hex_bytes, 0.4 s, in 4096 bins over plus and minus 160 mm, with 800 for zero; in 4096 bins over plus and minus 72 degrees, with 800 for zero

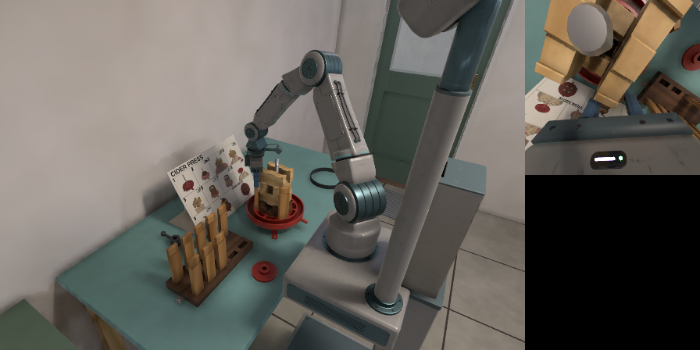R -17 695 1078, 0 100 0, 6 0 -100, 40. Base. Camera 894, 1 53 85, 100 -1 0

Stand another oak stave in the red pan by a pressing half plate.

8058007EE8008027FF8C6800800800
